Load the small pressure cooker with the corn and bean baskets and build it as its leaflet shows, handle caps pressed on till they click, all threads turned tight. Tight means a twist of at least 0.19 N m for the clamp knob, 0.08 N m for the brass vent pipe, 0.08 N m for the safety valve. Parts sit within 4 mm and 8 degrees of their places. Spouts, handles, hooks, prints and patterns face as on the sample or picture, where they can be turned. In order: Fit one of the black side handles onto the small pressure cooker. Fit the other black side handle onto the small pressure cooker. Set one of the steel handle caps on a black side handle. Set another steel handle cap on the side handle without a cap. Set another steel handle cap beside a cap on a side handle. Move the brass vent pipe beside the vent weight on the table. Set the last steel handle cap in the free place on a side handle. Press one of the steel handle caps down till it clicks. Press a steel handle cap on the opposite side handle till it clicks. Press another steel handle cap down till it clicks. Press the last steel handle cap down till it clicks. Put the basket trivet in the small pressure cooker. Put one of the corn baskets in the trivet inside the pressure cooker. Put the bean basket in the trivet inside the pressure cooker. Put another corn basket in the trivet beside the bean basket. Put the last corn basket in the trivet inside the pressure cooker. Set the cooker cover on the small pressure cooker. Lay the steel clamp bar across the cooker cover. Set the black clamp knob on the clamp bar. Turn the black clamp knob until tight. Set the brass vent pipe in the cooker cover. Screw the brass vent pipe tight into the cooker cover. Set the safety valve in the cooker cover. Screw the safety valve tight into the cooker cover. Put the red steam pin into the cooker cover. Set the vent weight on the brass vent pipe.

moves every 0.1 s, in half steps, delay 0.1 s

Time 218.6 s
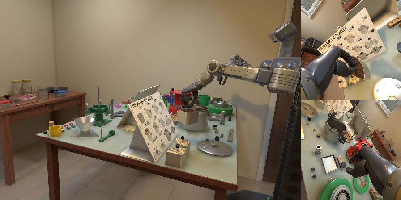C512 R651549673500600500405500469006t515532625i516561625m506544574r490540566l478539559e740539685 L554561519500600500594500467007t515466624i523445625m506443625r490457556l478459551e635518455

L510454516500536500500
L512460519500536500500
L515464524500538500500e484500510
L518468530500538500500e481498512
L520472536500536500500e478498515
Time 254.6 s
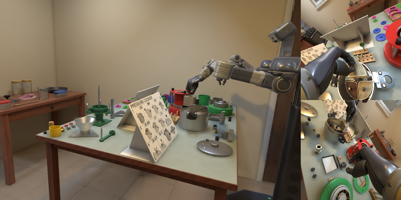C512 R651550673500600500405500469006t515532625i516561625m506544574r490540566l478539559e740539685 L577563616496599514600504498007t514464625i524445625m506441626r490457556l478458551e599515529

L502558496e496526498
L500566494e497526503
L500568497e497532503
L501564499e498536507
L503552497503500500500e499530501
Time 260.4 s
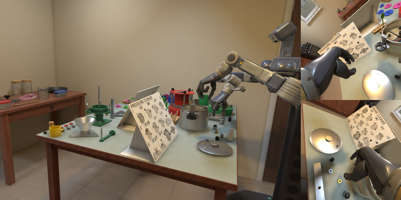C512 R610586560501600500409501458035t515512625i515581625m506544574r490540566l478539559e640533651 L578550521500600505592502460021t515471624i524435625m506435626r490460566l478461560e645528449

R470530407e474518409 L504486400497510500500
R470528407499498501500e481518408 L502484401496510501500
R467528407499496501500e488516409 L502484401496510501500
R469526416e495514416 L502486407497510500500
R473522426499498501500e500514422 L502488418497508500500
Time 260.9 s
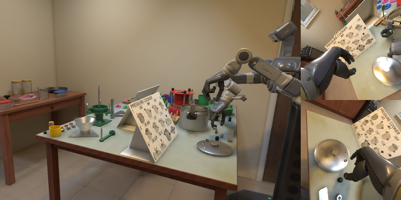C512 R601594534501600500410501456035t515512625i515581625m506544574r490540566l478539559e634538624 L578546492500600502587501452021t515471624i524435625m506435626r490460566l478461560e659533445

R480516442499498501500e503508436 L503490442496506501500
R485514456 L504492466
R488516467499498501500 L503494486
R492522474
R496524487 L503498503500500500500
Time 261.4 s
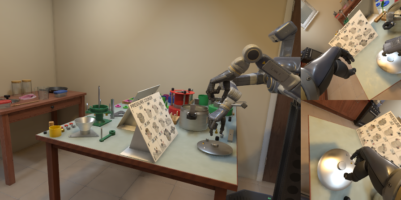C512 R595601517501600500411501454035t515512625i515581625m506544574r490540566l478539559e635541606 L578544478500600500585500447021t515471624i524435625m506435626r490460566l478461560e662533445

R500522497
R503514503
hold
hold
R501498501 L503498500
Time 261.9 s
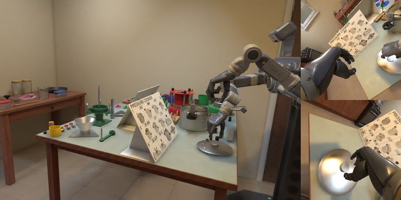C512 R595605516500600500411500454035t515512625i515581625m506544574r490540566l478539559e635543605 L578544478500600500585500447021t515471624i524435625m506435626r490460566l478461560e662533445

R501500501
R501506501
R501516501
R504528502
R504536502e504512493
R501530501
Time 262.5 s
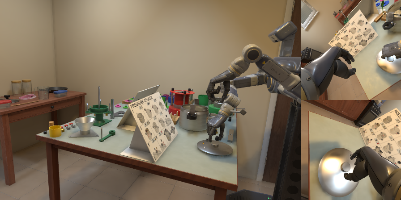C512 R594609516500600500411500454035t515512625i515581625m506544574r490540566l478539559e636545605 L578544478500600500585500447021t515471624i524435625m506435626r490460566l478461560e662533445

R501520501
hold
R501502501
R501498501
hold
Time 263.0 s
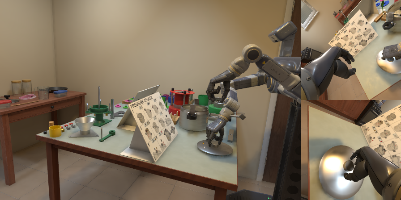C512 R594614516500600500411500454035t515512625i515581625m506544574r490540566l478539559e637547604 L578544478500600500585500447021t515471624i524435625m506435626r490460566l478461560e662533445

hold
hold
R503498503
R501496504
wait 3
R504500499t500505500i500495500
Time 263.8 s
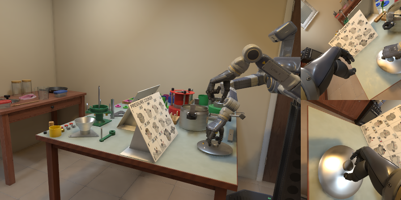C512 R594614516500600500411500454035t515512625i515581625m506544574r490540566l478539559e636547605 L578544478500600500585500447021t515471624i524435625m506435626r490460566l478461560e662533445

hold
Rt500505500i500495500
R504498502t500504500i500495500
Rt500504500i500495500
Rt500504500i500495500
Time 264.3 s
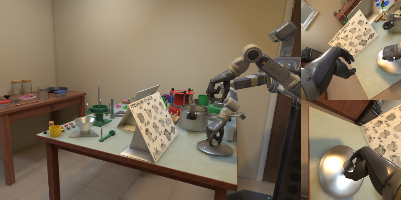C512 R595614516500600500411500454026t515518625i515575625m506544574r490540566l478539559e636547604 L578544478500600500585500447021t515471624i524435625m506435626r490460566l478461560e662533445

R501498501t500505500i500495500
Rt500505500i500501500
Rt500503499i500497499
Rt501517496i502483496m500500498r500500498l501500498
Rt503528491i504470490m500500497r500500497
Rt503534488i505465487m500500497l501500497
Rm500500497r500500497
Rt504535488i505466487m500500497r500500497l501500497
Rt503534487m500500497
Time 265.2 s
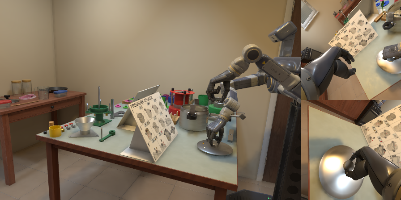C512 R594614516500600500411500454019t515523624i517571625m506544570r490540563l479539557e636547604 L578544478500600500585500447021t515471624i524435625m506435626r490460566l478461560e662533445

R503490500m500500497r500500497l500501498
R501476501m500500497l500500498
R501450501
R504422502m500500497r500501497l500501498e490462504
R504404502e490454507
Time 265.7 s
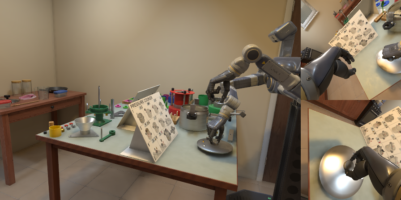C512 R594609516500600500411500454019t515523624i514571625m506544566r490540559l479539553e636545605 L578544478500600500585500447021t515471624i524435625m506435626r490460566l478461560e662533445

R503396500500498500500e491448505
R503398503m500501499r500501499l500501499e493450501
R505398509500498500500e494452506
R511408526500496500500e494458522
R514420547i506465486m500501499r500501499e495464547
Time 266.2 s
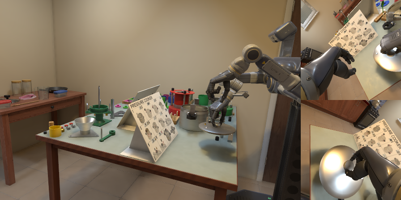C512 R595580517500600500412500452019t515523624i514571625m506544563r490542557l478541551e633530610 L578544478500600500585500447021t515471624i524435625m506435626r490460566l478461560e662534445

R518444568500498500500e497476566
R524468585500498500500e501490585
R526488594500498500500e506500591 L504500502
R526496597500498500500e513504595
R527500598e520508597
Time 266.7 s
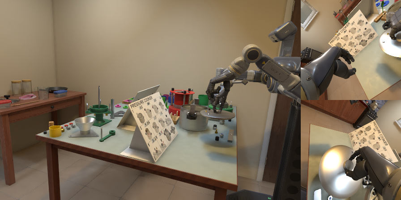C512 R600570536500600500413499451020t514524624i518571626m506545562r490542556l478541551e633527628 L578544478500600500585500447021t515471624i524435625m506435626r490460566l478461560e662534445

R527502598500498500500e529508594
R527504598e536508593
R527502598501498499500t506533488r499501500e545510596
R527502598501496499500e552512589
R527502598e560514586
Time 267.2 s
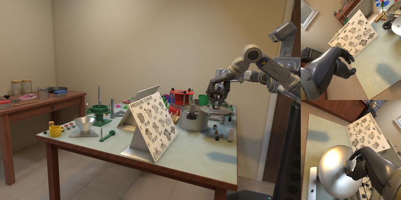C512 R606572564499600500414499449020t514524624i518571626m506545562r490542556l478541551e642529655 L578544478500600500585500447021t515471624i524435625m506435626r490460566l478461560e662534445

R525500593e565512579
R522500584500498500500e566510569
R508500575e560510554
R490500571e553510544
R466500557e532506525
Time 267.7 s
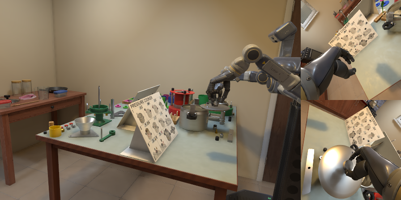C512 R611573588499600500415499447020t516523624i518571626m506545562r489543556l478541551e660533676 L578544478500600500585500447021t515471624i524435625m506435626r490460566l478461560e662534445

R445500541e508508506
R434498530t505534488e492500494
R433498525
R432496524
R434496524500500500500
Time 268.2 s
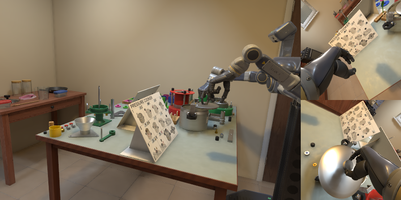C512 R596574599500600500415500447020t516523624i518571626m506545562r489543556l478541551e663534678 L578545478500600500585500447021t515471624i524435625m506435626r490460566l478461560e662534445

R449496519
R466496513e487498490
R484496507e492494494
hold
Rt505534487
